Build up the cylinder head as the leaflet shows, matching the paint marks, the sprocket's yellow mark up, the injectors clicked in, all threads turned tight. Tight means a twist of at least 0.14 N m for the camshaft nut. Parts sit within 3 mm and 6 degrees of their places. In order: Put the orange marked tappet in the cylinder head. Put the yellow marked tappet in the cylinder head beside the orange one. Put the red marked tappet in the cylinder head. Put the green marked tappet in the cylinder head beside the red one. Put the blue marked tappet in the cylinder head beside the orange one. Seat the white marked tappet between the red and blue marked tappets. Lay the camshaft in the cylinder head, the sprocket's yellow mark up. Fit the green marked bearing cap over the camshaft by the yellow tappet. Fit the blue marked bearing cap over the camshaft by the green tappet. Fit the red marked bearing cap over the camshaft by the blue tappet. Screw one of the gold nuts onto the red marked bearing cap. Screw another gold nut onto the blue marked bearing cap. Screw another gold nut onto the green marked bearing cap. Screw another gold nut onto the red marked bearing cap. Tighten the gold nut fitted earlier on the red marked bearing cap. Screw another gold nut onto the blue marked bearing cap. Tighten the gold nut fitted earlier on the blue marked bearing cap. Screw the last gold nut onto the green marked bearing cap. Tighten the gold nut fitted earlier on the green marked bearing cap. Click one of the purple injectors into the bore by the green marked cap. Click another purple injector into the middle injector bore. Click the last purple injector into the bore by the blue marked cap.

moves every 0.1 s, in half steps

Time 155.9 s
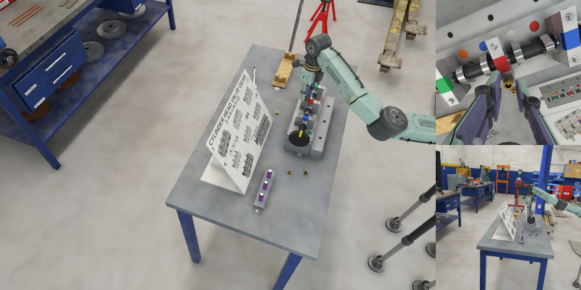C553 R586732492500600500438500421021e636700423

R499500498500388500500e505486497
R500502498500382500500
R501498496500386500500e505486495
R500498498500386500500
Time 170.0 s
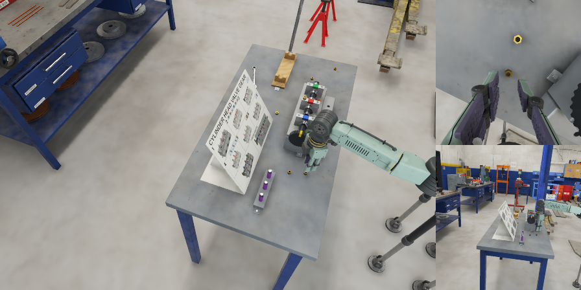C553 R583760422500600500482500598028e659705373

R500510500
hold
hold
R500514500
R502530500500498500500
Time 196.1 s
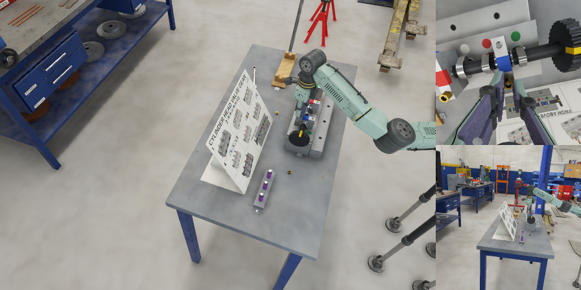C553 R576732468500600500442500419012e638702411

hold
hold
R498500500500498500510
R498500500500498500509
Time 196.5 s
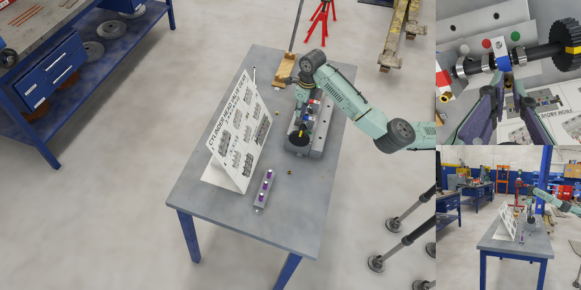C553 R576732468500600500441501419012e638702411

hold
hold
R502500500500494500500
R500500500500456502500e503494497
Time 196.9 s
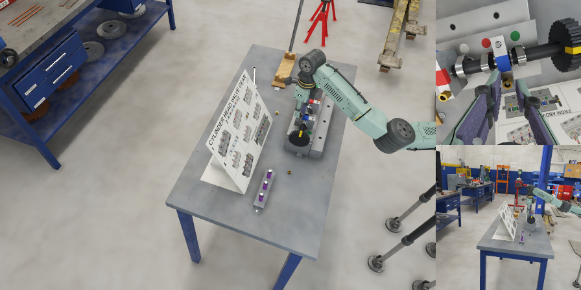C553 R576732468500600500443500418021e638702411

R500500498500412502500
R501500496500392500500e503492497
R501500496502390500500
R500498498500390500500e505490497
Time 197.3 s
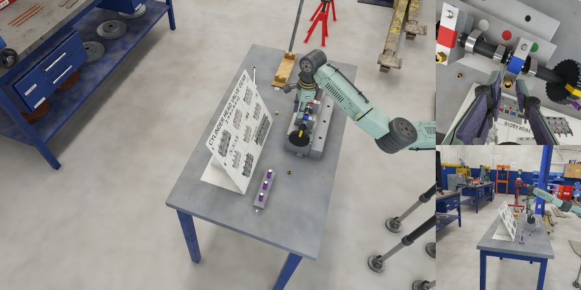C553 R576732468500600500510500401021e639701410

R500500498500388500500
R502500499500388500500e505486497
R502500499500390500500
R502498499500388500500e504488499
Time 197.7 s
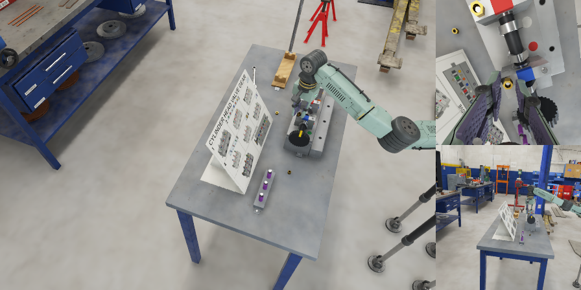C553 R577732467500600500581500441021e640699409

R502500500502390500500
R502500500502390500500e505486497
R502500500500388500500
R504500501500388500500e504486501
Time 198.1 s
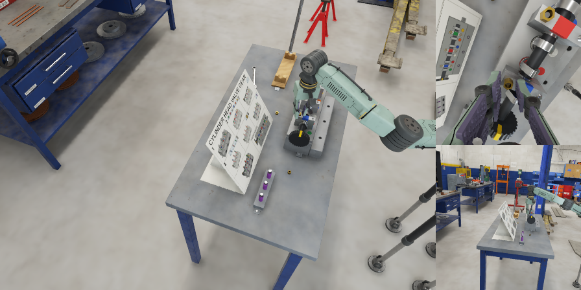C553 R577732467500600500600500508021e641696409

R501500502500388500500e506484501
R501500502500388500500
R501500502500386500500e505484503
R501500502500390500500
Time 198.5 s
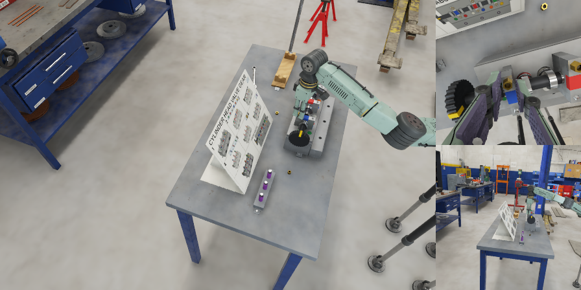C553 R578732468500600499553500585021e642693409

R500498502500390500500e508484502
R500500502502390500500
R500500502500396500486e507484504
R500502502500428500500
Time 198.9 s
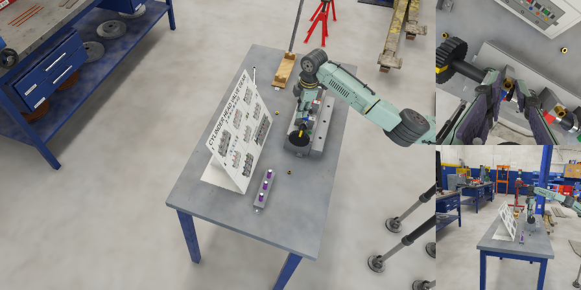C553 R577732468500600500476500597021e643690410

R500498502500460500500
R500500500500484500500
R500498502500504500500
R500500500500544500500
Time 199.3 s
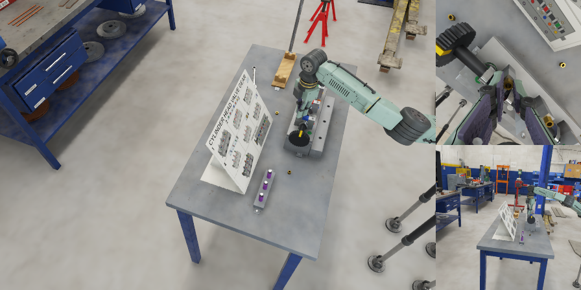C553 R577732468501600499461501592012e643689410

R500500500500584500500e497510495
R500500498500606500500
R500500498500608500500e495514495
R500500498500608500500
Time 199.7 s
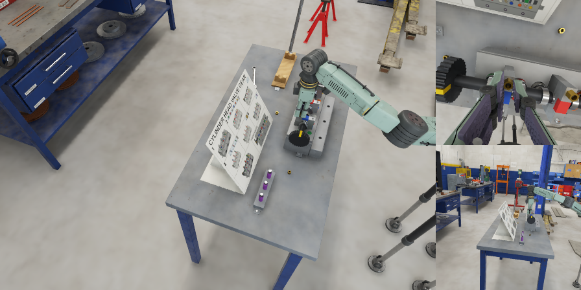C553 R577733468500600499529501596012e642692409

R500500498500608500500e497514495
R500500498500610500500
R499500498500606498500e496512499
R498500500500608498500
